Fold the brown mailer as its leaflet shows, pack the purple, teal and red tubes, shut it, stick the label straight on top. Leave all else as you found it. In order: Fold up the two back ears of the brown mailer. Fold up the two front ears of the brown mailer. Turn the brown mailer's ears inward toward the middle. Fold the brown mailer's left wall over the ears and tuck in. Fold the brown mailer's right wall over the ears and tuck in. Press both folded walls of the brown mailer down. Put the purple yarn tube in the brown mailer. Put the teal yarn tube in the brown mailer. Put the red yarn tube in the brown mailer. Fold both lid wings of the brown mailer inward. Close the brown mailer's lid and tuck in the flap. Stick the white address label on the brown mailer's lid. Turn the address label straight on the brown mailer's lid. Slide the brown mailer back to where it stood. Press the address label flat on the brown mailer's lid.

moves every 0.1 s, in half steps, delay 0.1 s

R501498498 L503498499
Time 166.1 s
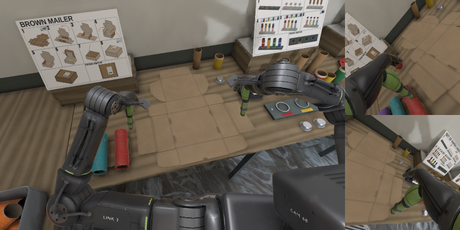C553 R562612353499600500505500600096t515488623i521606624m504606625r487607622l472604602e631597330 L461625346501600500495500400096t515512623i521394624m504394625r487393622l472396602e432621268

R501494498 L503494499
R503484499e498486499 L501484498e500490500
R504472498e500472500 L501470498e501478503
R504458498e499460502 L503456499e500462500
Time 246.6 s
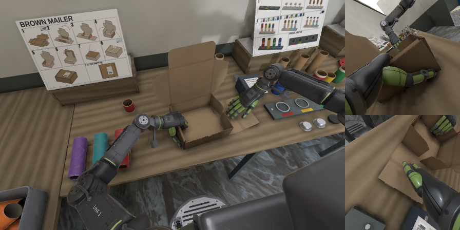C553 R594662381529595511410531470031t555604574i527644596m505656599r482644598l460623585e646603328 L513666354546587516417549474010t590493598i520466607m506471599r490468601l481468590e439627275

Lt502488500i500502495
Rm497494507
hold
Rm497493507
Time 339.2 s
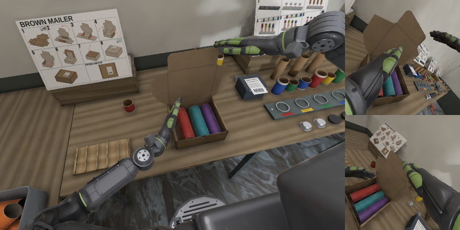C553 R546583367471596506433475570030t555604575i527643597m504653602r482645598l461623585e643579333 L520626338596503528528503404029t555396574i527357597m505347602r482356598l460377585e427623250

R431498524496500499500 L507542500e529552478
R440508518497500501500 L503544499499500497500
R450522510 L501546498
R466522504 L501536498
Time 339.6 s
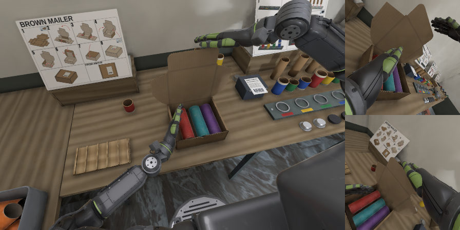C553 R534584371472596503432478570030t555604575i527643597m504653602r482645598l461623585e631579339 L521634339596500530530500405029t555396574i527357597m505347602r482356598l460377585e434634244

R486510500 L499524497
hold
R499500502 L500518500
hold
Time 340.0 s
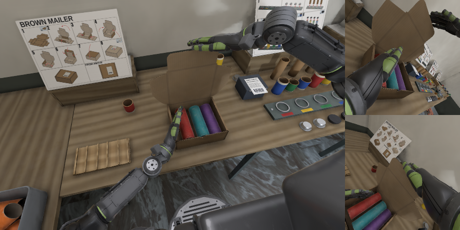C553 R531586371471596504433477570030t555604575i527643597m504653602r482645598l461623585e629579340 L521636338595503530530504405029t555396574i527357597m505347602r482356598l465377585e433633244

Ll495500499
Ll494500499
hold
R495500504 Ll493499499
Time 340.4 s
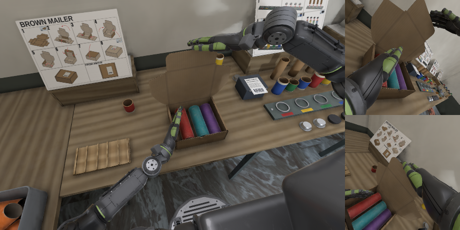C553 R531586371471596504433477570030t555604575i527643597m504653602r482645598l461623585e629579340 L521636338595504530529505405029t555396574i527357597m505347602r482356598l465377585e433633244

Ll493500499
Ll492500500
Ll492501499
Ll491500499
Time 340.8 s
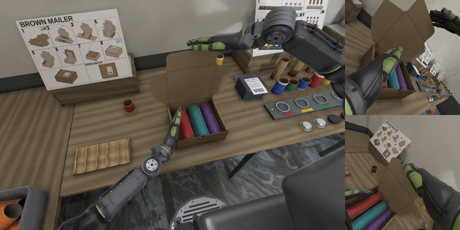C553 R531586371471596504433477570030t555604575i527643597m504653602r482645598l461623585e629579340 L521636338595504530529505405029t555396574i527357597m505347602r482356598l462377585e433633245

Ll491501499
hold
Ll492500498
Ll493500498
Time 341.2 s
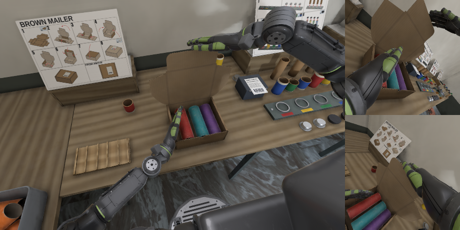C553 R531586371471596504433477570030t555604575i527643597m504653602r482645598l461623585e629579340 L521636338595505530529505405029t555396574i527357597m505347602r482356598l460378585e432632245

R497500501
R501504488
R503510473 Ll494500499
R507510461e520496492 Ll494501500
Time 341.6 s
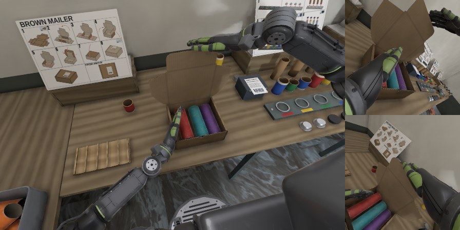C553 R531587368471596504433477570030t555604575i527643597m504653602r482645598l461623585e630580339 L521636338595505530529505405029t555396574i527357597m505347602r482356598l459377585e432632245

R509508453 Ll495500500
R508508452
R507510457m500501499
R505524470m501501499 Ll495502501
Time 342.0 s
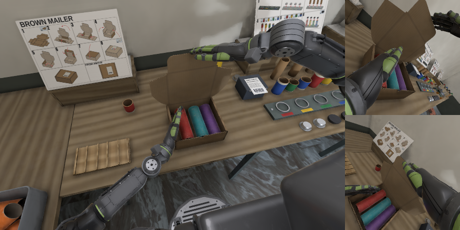C553 R533589358471596504433477570030t555604575i527643597m504655601r482645597l460624585e635580337 L521636338595505530530505405029t555396574i527357597m505347602r482356598l459377585e432632245

R502538487m501501499l500498502 Ll495503502
R498554499496500499500
R496568502492500497500l499498502 Ll495499498
R499586497479500491500m499497504r500497504
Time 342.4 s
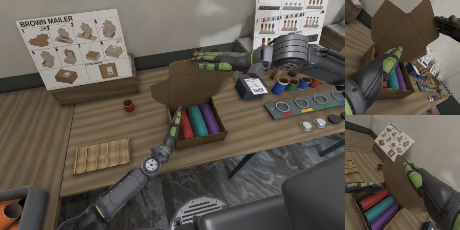C553 R534594356468595508433472569033t555604575i528644596m505659595r483649593l461626581e637584336 L521636338595504530529505405029t555396574i527357597m505347602r482356598l459379587e433633245

R501600491463500487500m499495506r499494507l498495505 Ll496499497
R498574499457500488500m499495506l498496505 Ll497500498
R498544503459500490500i499500500m499496503r499495505l499496503 Ll497499497
R497526505471500493500m499497503l500499501 Ll496500499
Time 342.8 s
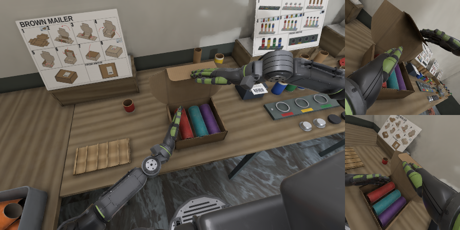C553 R534609354474596486432492573029t555604575i527643597m504653602r483647594l459622586e636589337 L521636338595505530529505405029t555396574i527357597m505347602r482356598l460377584e432633245

R497514505m500499501l501501499 Ll495499498
Rm500501500
R498504503495500497500r498496505 Ll495500499
Rr497495505 Ll495501500
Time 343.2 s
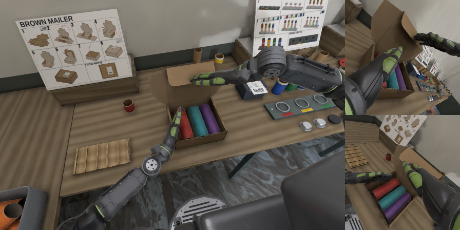C553 R534610354475595482432496573029t555604575i526643597m504653602r484646596l460623585e636590337 L521636338595505529529505405029t555396574i527357597m505347602r482356598l460376584e432633245

R497504501r497495505 L503514502
R503496481504500501500r497495505 L503504502l495501500
R514484457517500504500e526482486 L502494501l495501500
R538476446524500504500r498498503e553484475 L502482501l495501501
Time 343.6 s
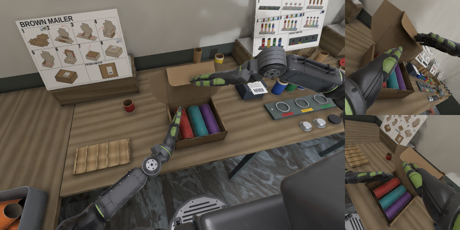C553 R535609351475596485432493573029t555604575i526643597m504653602r482643599l460623585e639588336 L521636338595504529529504404029t555396574i527357597m505347602r482356598l459378585e432631245

R563478448526500505500e571492458 L503474499497498491500
R575486459521504512500r499500501e589504439 L495472497499496494500l501500500
R574484472515508517500r500499501 L483470496499494497500l504499500
R554494490503512521500r501502497 L473476497499492497500l504499500
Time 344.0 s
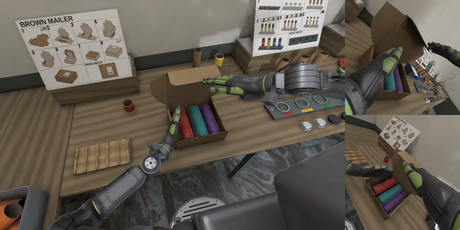C553 R548605343468595504435475572029t555604575i526643597m504653602r481642601l460623585e656588323 L519631338595501531531501405029t555396574i527357597m505347602r482356598l456378585e429627246

R532502509492514526500 L468476498501490498500
R518506519487516527500r501503496 L463478497500490500500
R514506522486516529500 L463480497500490500500l501500500
R514506522486516529500 L461482498501488498500
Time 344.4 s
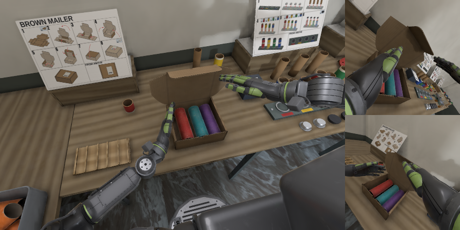C553 R554606345451587504449468580029t555604575i526643597m504653602r482644598l460623585e666591312 L512626338592501538538500408029t555396574i527357597m505347602r482356598l459377585e426622242

R516506520486516529500 L460484495500488500500
R516506520486516529500 L460482495500488500500
R516506520486516529500 L461482498500488500500
R516506520486518529500 L462484503501488498500
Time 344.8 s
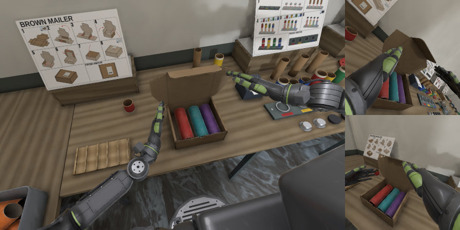C553 R557607350431572502469468589029t555604575i526643597m504653602r482645597l460623585e671592304 L502622338588501548548500412029t555396574i527357597m505347602r482356598l460377585e423616238

R514506522486518529500 L461484508500490500500
R514506522487516530500 L462484511500490500500
R514508519488516528500 L463482512500490500500
R515508517487516527500 L470484516500492500500
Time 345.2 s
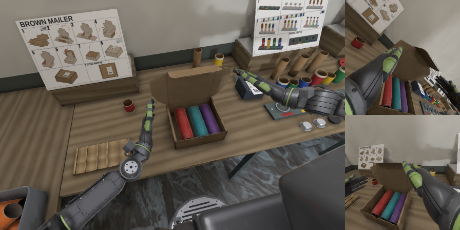C553 R560608355418558505485471595029t555604575i526643597m504653602r482645597l460623585e673594299 L494620340584500554554500416029t555396574i527357597m505347602r482356598l460377585e421611236

R514506519486516529500 L476484525
R514506519486516529500 L482484531500498500500
R513508520486516529500 L486484536500498500500
R509508523485516531500 L489486538
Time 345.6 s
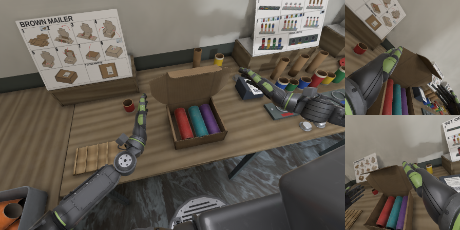C553 R563609359409540510502480598029t555604575i526643597m504653602r482645597l460623585e674597296 L489616346583500556556500417029t555396574i527357597m505347602r482356598l460377585e421611239

R503506524486516532500 L492488538
R492508533489512531500 L497490537
R479508546488506533500 L504494534
R468510556490504534500e446600524 L507496533
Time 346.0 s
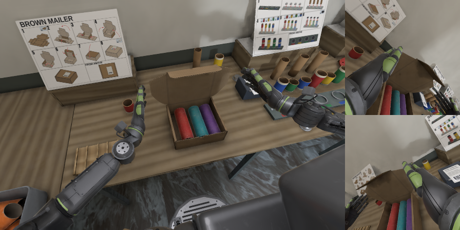C553 R561610368403516516515493599029t555604575i526643597m504653602r482645597l460623585e670610298 L489614356583500556556500417029t555396574i527357597m505347602r482356598l460377585e421612246

R461510558492502533500e434606523 L508496534500498500500
R472506539495502523500 L505496522
R488500514
hold
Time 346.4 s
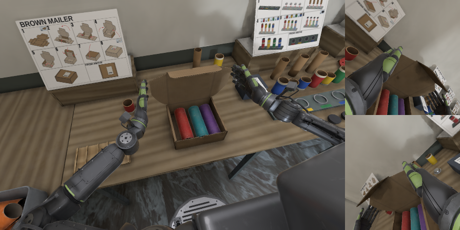C553 R556611377401500517517500599029t555604575i526643597m504653602r482645597l460623585e660625302 L490614361583500557557500417029t555396574i527357597m505347602r482356598l460377585e422613251

L502498497
hold
hold
hold
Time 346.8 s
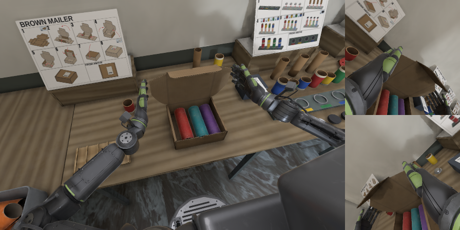C553 R556611377401500517517500599029t555604575i526643597m504653602r482645597l460623585e660625302 L490614361582501557557500418029t555396574i527357597m505347602r482356598l460377585e422613251

R502496497
R505496496 L501498498
hold
hold
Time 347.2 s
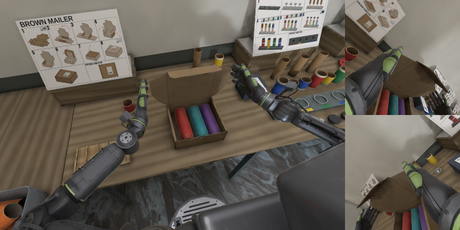C553 R556611376401500517517500599029t555604575i526643597m504653602r482645597l460623585e661624301 L490614361582500557557500418029t555396574i527357597m505347602r482356598l460377585e422613251

hold
R489498483 L511498491
R478498468502500501500 L523500479
R477502458 L532504471
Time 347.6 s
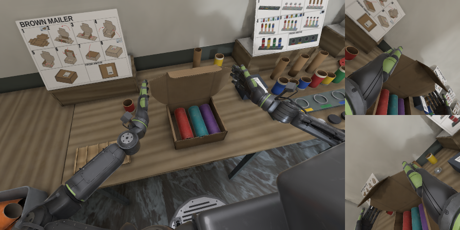C553 R554611373401500517517500599029t555604575i526643597m504653602r482645597l460623585e659627301 L492614359582500557557500418029t555396574i527357597m505347602r482356598l460377585e422613251

R481504456 L533506469
R482506455r500499501 L537508467
R478510450r500499502 L545512465
R471512442m500499501r500497504 L554514462m499501502r499503504
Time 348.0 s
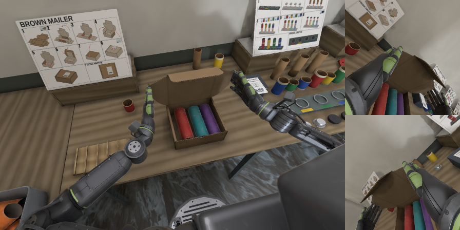C553 R551613363402501520520498598033t555604575i528648591m505656599r483649593l460623585e658632296 L499616352580501560560502420033t555396574i528352591m506344599r484351592l460377585e423615250

R463514440498492503500i499496505r499496506e485526483 L561516462i499504505m499501502r498504505
R455514449496488502500i498496506m499497503r499496506 L564514473499512497500i498504506m498502503r498504505
R454510460497484501500i499496505m499498503 L560510482499516497500i498505505m499502503r498504504
R463504476499476502500i499496505m500499501r499496505 L545504494498526499500i498504505m499502502r499504504
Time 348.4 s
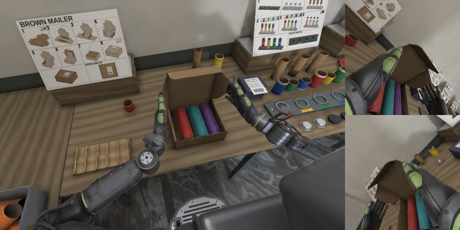C553 R543615354401500515515500599030t555604575i527644596m504653602r483646597l460623585e654638294 L510619346584500555555501416030t555396574i527356596m504346602r482355597l460377585e426621252

R477502487499468502500i499498502r499495505 L526500500498532499500i499504504m500499499
R491502496500476500500i499498502r500495505 L511500502498524499500i499502502r499502503
Ri500499500 L504500501500510500500r499500501
Ri500501498r500499500
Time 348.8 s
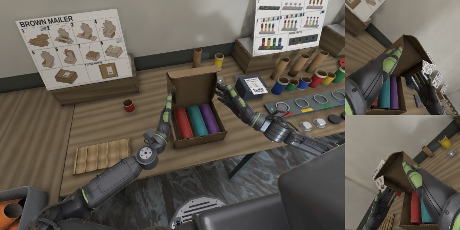C553 R540616352400500500500499600029t555604575i526641599m506655600r483641601l460623585e656633298 L514619346591500542542501409030t555396574i526359599m505344599r482357600l460377585e425619252

R498498496m498498503r499500499 Li500499499m499502502r500501501
R503498499r499502498 L497498498i501498498r500498498
R527494503r499503497 L475496491
R554494509497498501500r500503497 L449492486m499504504r501500500
